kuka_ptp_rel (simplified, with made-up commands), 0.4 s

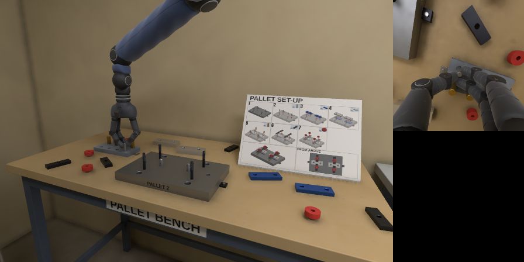R joints 89 29 -114 94 -65 -3 66, 770 -140 916, -1 0 -100, 3 100 0, 0, tips 0 -12 176, 15 14 178, -15 5 176. Torso joints 882. Base. Camera -187 -543 1239, 96 10 -26, 10 -99 1

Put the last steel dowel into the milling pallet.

PTP_REL {A1 3.38, A2 4.47, A3 1.71, A4 5.74, A5 -3.14, A6 1.12, A7 1.21}
SET_index({index_x 0.0, index_y -0.9, index_z -0.4})
SET_middle({middle_x 0.0, middle_y -1.1, middle_z -0.8})
